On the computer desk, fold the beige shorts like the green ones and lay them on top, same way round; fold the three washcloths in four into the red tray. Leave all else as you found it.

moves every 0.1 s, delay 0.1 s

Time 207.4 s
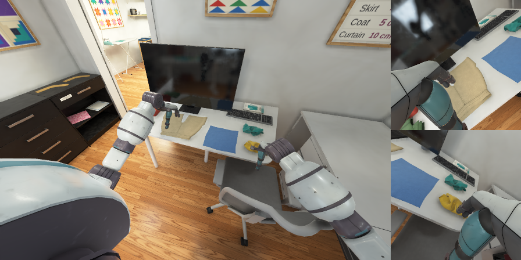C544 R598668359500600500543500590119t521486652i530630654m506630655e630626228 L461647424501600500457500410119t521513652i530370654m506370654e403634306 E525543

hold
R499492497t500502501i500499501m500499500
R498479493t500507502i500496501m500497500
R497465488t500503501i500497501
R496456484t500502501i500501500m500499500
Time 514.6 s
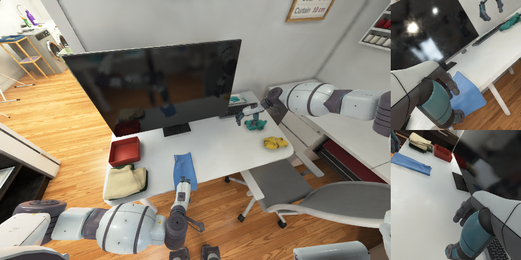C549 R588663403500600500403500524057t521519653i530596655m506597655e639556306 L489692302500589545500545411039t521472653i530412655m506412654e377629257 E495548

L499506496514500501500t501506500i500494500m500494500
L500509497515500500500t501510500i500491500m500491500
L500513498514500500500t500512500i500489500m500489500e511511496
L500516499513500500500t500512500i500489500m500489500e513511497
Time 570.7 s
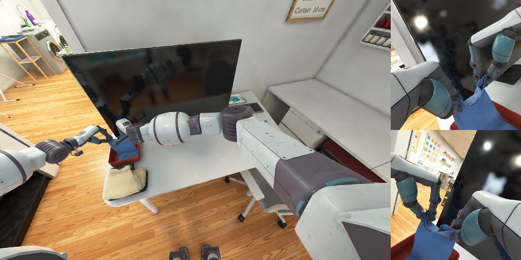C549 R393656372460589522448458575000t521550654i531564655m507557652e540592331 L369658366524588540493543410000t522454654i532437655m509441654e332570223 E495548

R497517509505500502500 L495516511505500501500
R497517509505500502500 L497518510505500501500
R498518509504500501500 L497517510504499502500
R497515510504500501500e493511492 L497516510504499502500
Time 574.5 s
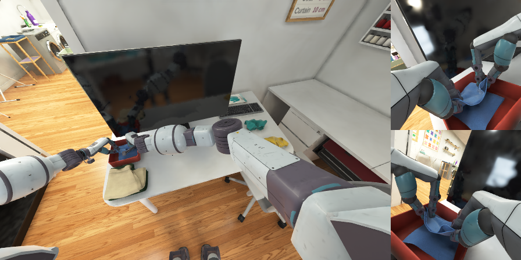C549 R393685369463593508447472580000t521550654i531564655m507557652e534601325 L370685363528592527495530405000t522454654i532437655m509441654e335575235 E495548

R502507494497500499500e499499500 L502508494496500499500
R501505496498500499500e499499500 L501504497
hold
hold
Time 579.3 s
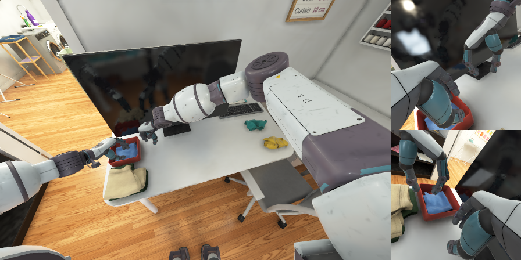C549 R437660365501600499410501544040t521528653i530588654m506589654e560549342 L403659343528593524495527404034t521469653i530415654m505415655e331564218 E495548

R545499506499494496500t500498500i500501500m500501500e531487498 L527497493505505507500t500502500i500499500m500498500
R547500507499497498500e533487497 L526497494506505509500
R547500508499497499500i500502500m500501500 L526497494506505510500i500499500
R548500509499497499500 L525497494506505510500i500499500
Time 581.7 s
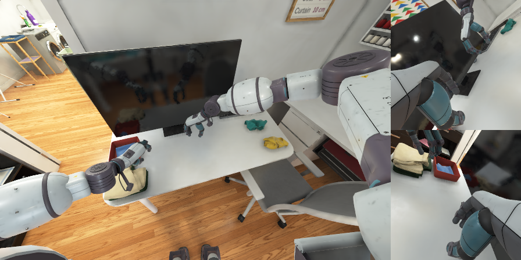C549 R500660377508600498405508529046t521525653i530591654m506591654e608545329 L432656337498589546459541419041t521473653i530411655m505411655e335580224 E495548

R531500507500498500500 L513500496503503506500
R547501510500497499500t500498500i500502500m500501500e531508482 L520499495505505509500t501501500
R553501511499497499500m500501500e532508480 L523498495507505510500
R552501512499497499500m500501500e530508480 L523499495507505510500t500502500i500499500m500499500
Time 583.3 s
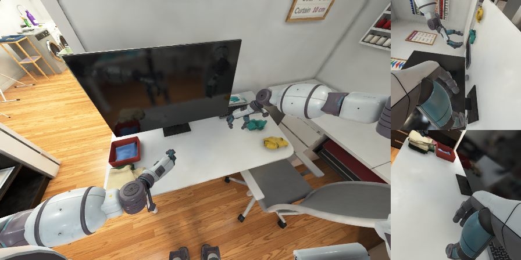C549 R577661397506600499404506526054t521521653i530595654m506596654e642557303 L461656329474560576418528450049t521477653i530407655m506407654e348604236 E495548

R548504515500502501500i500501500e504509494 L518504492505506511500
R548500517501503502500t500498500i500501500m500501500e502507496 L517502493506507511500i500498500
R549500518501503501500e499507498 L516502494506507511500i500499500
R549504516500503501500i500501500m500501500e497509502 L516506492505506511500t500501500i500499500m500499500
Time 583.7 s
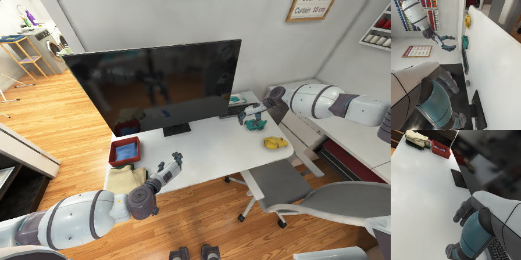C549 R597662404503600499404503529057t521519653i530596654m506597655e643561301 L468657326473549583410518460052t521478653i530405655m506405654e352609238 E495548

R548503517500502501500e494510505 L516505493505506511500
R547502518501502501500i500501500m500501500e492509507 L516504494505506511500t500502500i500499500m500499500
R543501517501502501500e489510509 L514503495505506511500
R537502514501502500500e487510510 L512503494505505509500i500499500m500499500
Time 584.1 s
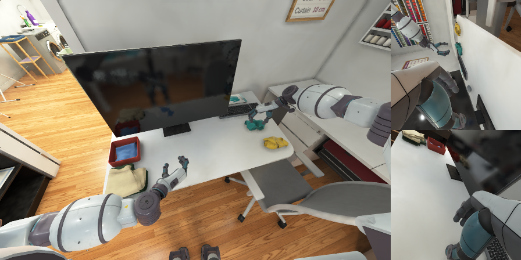C549 R616662410500600499405501532058t521519653i530597654m506598655e640565304 L475658324473539588405506469054t521480653i530405655m506405654e355613241 E495548

R530501511500502500500e487509510 L509503495504504507500
R520501508e490506508 L506502496502503505500
Re495503504
R502500502
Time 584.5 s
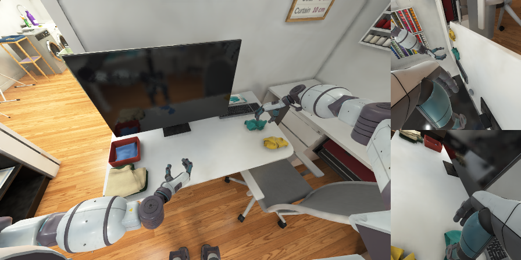C549 R624663413500600499406500534058t521519653i530597654m506598655e636568307 L478659322474533591404499473055t521480653i530404655m506404654e357615242 E495548

hold
R500500499
L500501500
hold
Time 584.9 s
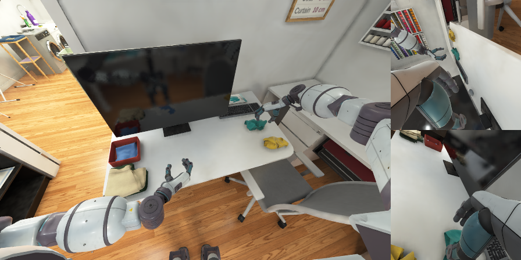C549 R625663413500600499406501534058t521519653i530597654m506598655e636568307 L478659322474533591404500473055t521480653i530404655m506404654e357615242 E495548

L499501501
hold
hold
hold
R499501504503500501500
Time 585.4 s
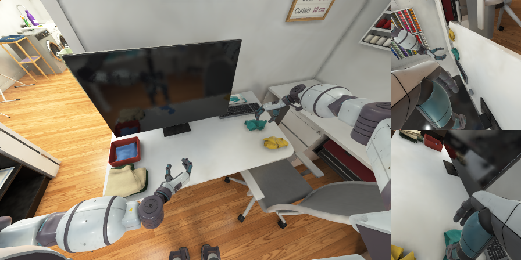C549 R625663413501600499406501534058t521519653i530597654m506598655e636568307 L477659322474533591404500473055t521480653i530404655m506404654e357615242 E495548

R499502508506500502500m500499500
R498507512510500503500
R496511514513500503500t500501500i500499500
R494516516514500504500e499522493
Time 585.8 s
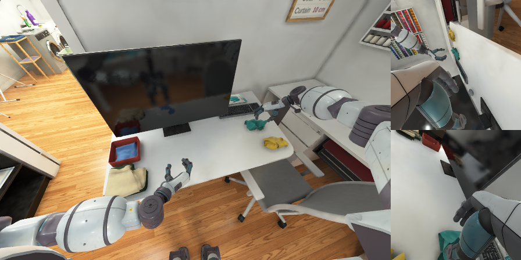C549 R623665418497599512406493533058t521519653i530597654m506597655e636571306 L477659322474534591404500473055t521480653i530404655m506404654e357615242 E495548

R493519517514500504500e494529494
R493525517513500503500e488535497
R493527516513501503500e483536499
R493527513510500503500e480533501 L500500500
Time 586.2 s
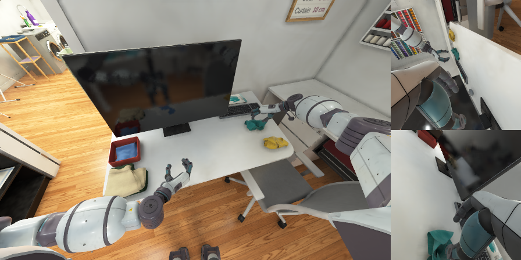C549 R620674426492595529407483531057t521519653i530597654m506597655e631584305 L477659322474534591404500473055t521480653i530404655m506404654e357615242 E495548

R494522509508500502500e482524503
R497516504
hold
R500500500
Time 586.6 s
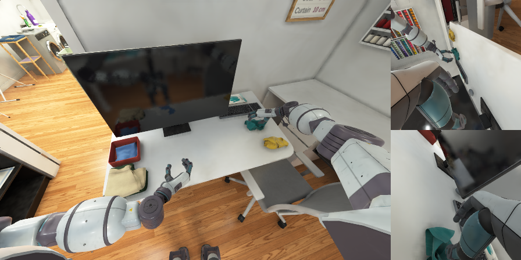C549 R619679429490593536407479530057t521520653i530597654m506597655e626591306 L477659323474533591404500473055t521480653i530404655m506404654e357615242 E495548

hold
hold
hold
hold
R500501499
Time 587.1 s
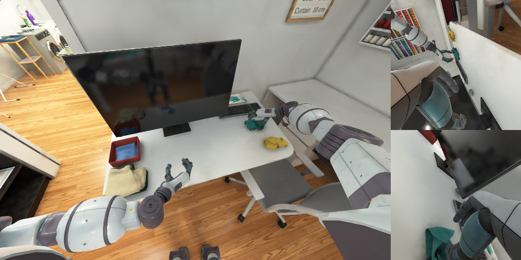C549 R619680429490593536407479530057t521520653i530597654m506597655e626591306 L477659323474533591404500473055t521480653i530404655m506404654e357615242 E495548

hold
R500501500
hold
hold
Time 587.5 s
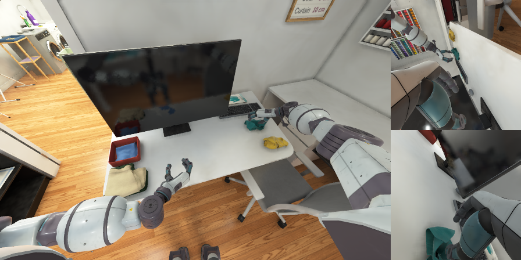C549 R619681429490593536407479530057t521520653i530597654m506597655e626591307 L477659323474533591404500473055t521480653i530404655m506404654e357615242 E495548

R499503503
R498507505
R497512506
R498514505
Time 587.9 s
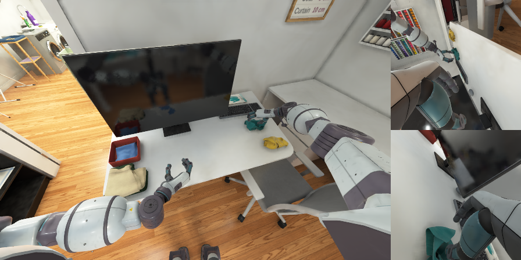C549 R618683430490593536407479530057t521520653i530597654m506597655e620593310 L477659323474533591404500473055t521480653i530404655m506404654e357615242 E495548

R498512503
R499508501
R500504500
hold
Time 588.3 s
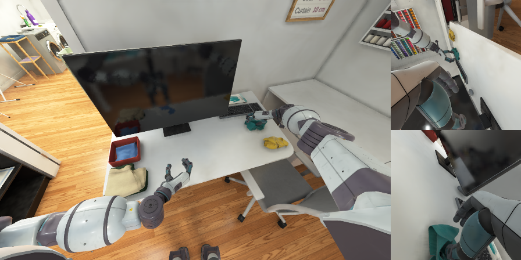C549 R618687431490593536407479530057t521520653i530597654m506597655e613594314 L477659323474533591404500473055t521480653i530404655m506404654e357615242 E495548

hold
Rt500501500i500499500m500498500
Rm500499500
Rt501509500i500494500m500497500
R499500500t500501500i500499500m500499500
Rt500503500i500498500m500498500
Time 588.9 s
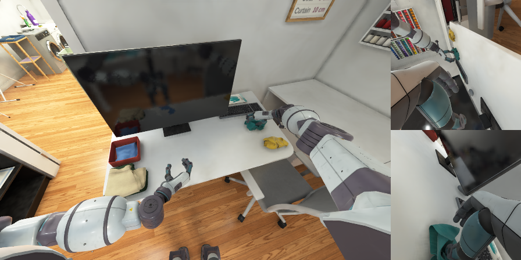C549 R617687431490593536407479530050t522524653i530593654m506595654e613595314 L477659323474533591404500473055t521480653i530404655m506404654e357615242 E495548

Rt500498500
hold
Rt500502500i500497500m500497500
Rt500503500i500498500m500499500
Rt501514498i500491499m500495499
Rt500501500i500499500m500498500
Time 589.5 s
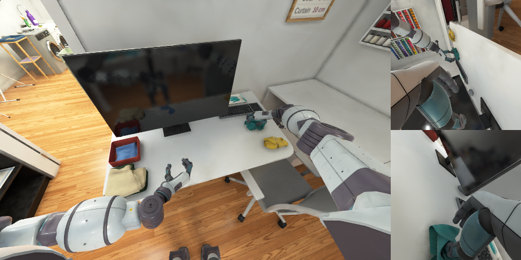C549 R617687431490593536407479530046t522525653i530591654m506592654e614595313 L477659323474533591404500473055t521480653i530404655m506404654e357615242 E495548

Rt500507499i500495499m500496499
Rt499494501i500503500m500501500
R499500500t500499501i500499501m500498501
Rt500503500i500498500m500499500
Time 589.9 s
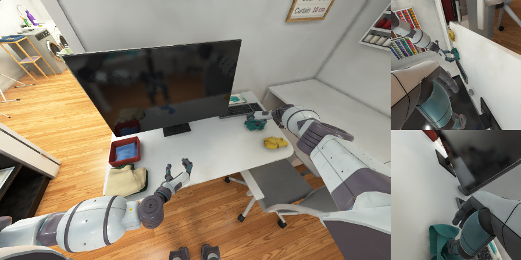C549 R617687431490593536407479530040t521528653i530588654m506589654e614595313 L477659323474533591404500473055t521480653i530404655m506404654e357615242 E495548

R498500501t500500501i500501500m500500501
R498499501t500503500i500498500m500497500
R497499501t500503500i500497500m500495500
R498498500t500505500i500497501
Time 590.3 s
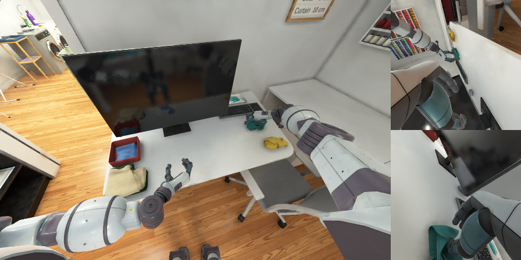C549 R616687431490593536407479530034t522531653i530586654m506586655e614594313 L477659323474533591404500473055t521480653i530404655m506404654e357615242 E495548

R497499501i500496500m500495500
R497499501t500503500i500496500m500495500
R495500501t500503500i500494500m500495500
R495501501t500504500i500495500m500495500
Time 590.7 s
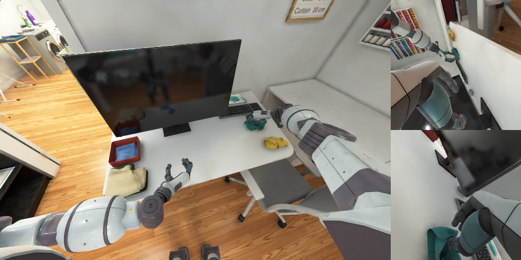C549 R615686431490593536407479530024t522535653i530581655m506580654e615594312 L477659323474533591404500473055t521480653i530404655m506404654e357615242 E495548

R495501501i500495500m500495500
R495501501t499504500i500495500m500495500
Rt499504500i500495500m500495500
R500501500t500504500i500495500m500495500
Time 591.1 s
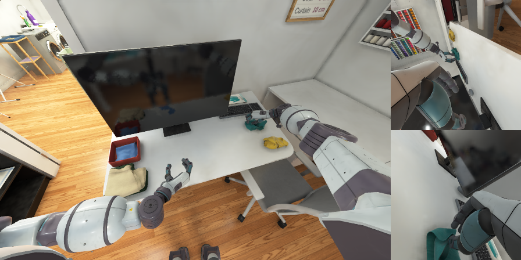C549 R613687432490593536407479530014t521540653i529575655m506574654e615595312 L477659323474533591404500473055t521480653i530404655m506404654e357615242 E495548

R502501500t500504500i500494500m500495500
Rt500505500i500494500m500495500
Rt500505500i500494500m500495500
Rt500505500i500494500m500495500
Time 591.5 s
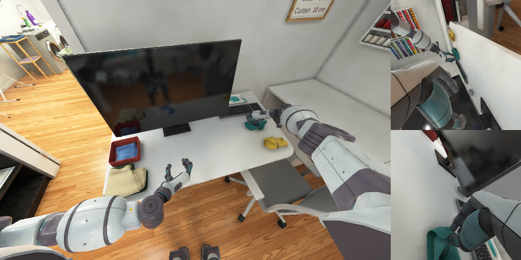C549 R614687432490593536407479530002t521545653i529568655m506568655e614595313 L477659323474533591404500473055t521480653i530404655m506404654e357615242 E495548

Rt500505500i500494500m500495500
Rt500505500i500494499m500495500
Rt500506500m500496500
Rt500507500
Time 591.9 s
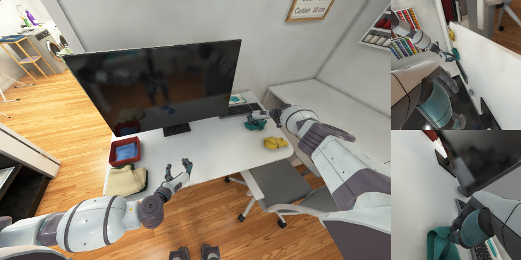C549 R614687432490593536407479530000t521548654i530565656m506562655e614595313 L477659323474533591404500473055t521480653i530404655m506404654e357615242 E495548

Rt501513496i500489496m500497498
Rt503526490i499480493m501492496
Rt505538482i498473487m501488493
Ri497473487
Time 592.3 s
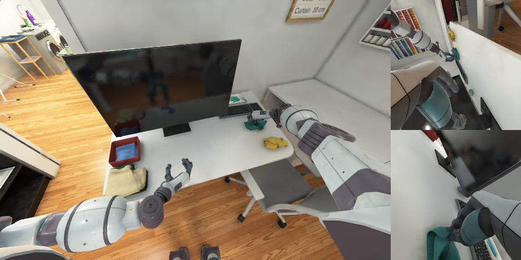C549 R614687432490593536407479530000t521551654i531563655m506559653e614595313 L477659323474533591404500473055t521480653i530404655m506404654e357615242 E495548

Ri497475488
hold
Rm503492496
hold
R500501499
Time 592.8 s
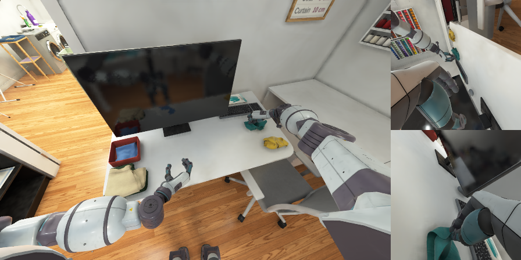C549 R614687432490593536407479530000t519552653i530563655m506558653e614595313 L477659323474533591404500473055t521480653i530404655m506404654e357615242 E495548

Rm500490494
hold
hold
R499495499
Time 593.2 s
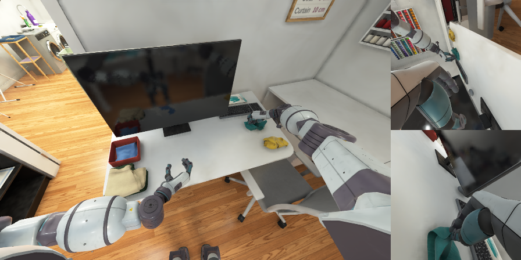C549 R614687432490593536407479530000t521552653i530563655m510560654e615595312 L477659323474533591404500473055t521480653i530404655m506404654e357615242 E495548

R498490497
R497483495499499499500
R496480493498499499500
R496477494498499499500
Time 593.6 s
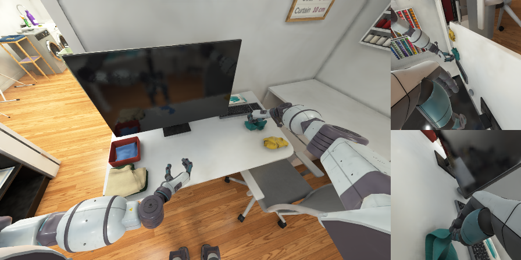C549 R613683430491593535407480530000t521552653i530563655m510560654e624592307 L477659323474533591404500473055t521480653i530404655m506404654e357615242 E495548

R496477493497498499500
R495477493
R495478493498499500500
R497482495498499500500
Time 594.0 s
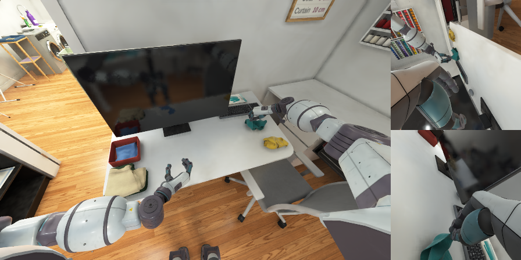C549 R611674428492594532406483529000t521552653i530563655m510560654e631588304 L477659323474533591404500473055t521480653i530404655m506404654e357615242 E495548

R498486497498499500500
R499493498
R499498499
hold
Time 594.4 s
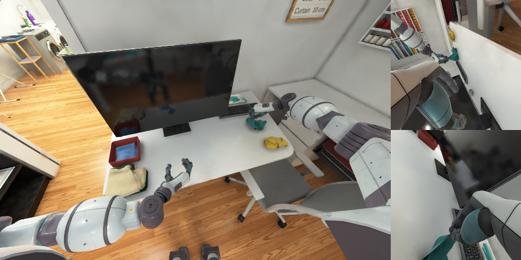C549 R610669426492595530406484529000t521552653i530563655m510560654e635584302 L477659323474533591404500473055t521480653i530404655m506404654e357615242 E495548

hold
hold
hold
R497492497499498499500e505491500
R495484494498497499500e510485497
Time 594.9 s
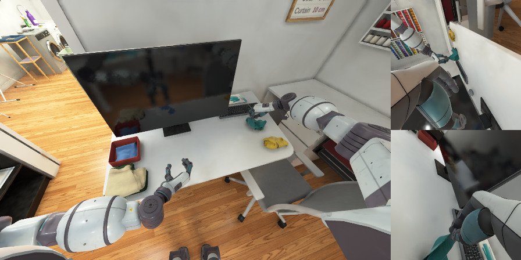C549 R610668425492595529405484528000t521552653i530563655m510560654e635583301 L477659322474534591404500473055t521480653i530404655m506404654e357615242 E495548

R492473490497496498500e513481495
R490470487496495498500e513481494
R486465486496494498500e513478494
R485467484495494498500
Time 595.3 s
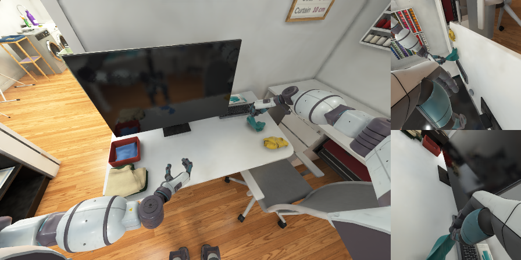C549 R606656421493597525403488522000t521552653i530563655m510560654e641575299 L477659322474533591404500473055t521480653i530404655m506404654e357615242 E495548

R482466485495494497500
R481467485495494497500
R479471485495493498500
R479472485496494499500
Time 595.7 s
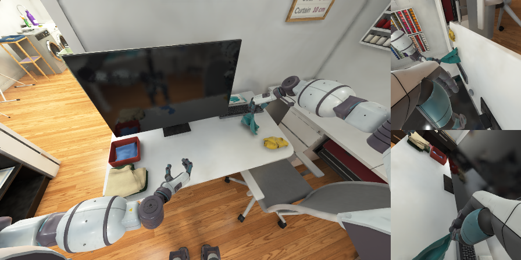C549 R598643414496598518401493515000t521552653i530563655m510560654e645568297 L477659322474533591404500473055t521480653i530404655m506404654e357615242 E495548

R476473485497494499500e504485499
R474475484497494499500
R472475484497494499500
R470477484497494499500
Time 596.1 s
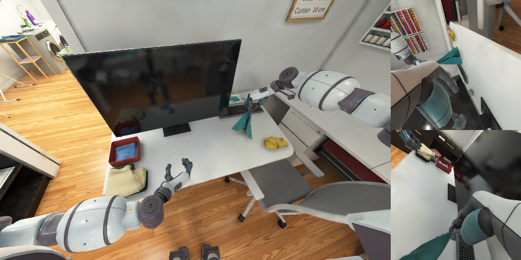C549 R588633408496599514400495507000t521552653i530563655m510560654e646563297 L477659323474533591404500473055t521480653i530404655m506404654e357615242 E495548

R468477484498495499500
R466478484498495499500e499490504
R465480484497494499500e497490506
R464481484497494499500e495492508
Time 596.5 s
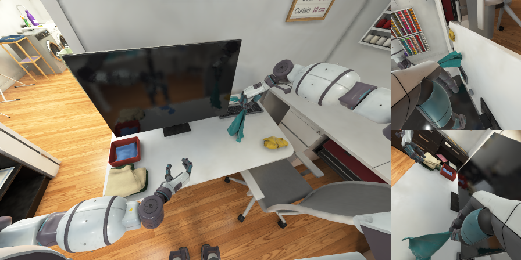C549 R574624401497599511400497500000t521552653i530563655m510560654e646559298 L477659322474533591404500473055t521480653i530404655m506404654e357615242 E495548

R463483484497494499500e494494508
R463484485498495499500e493494509
R464487485498495499500e491495510
R464490485497495500500e490497511
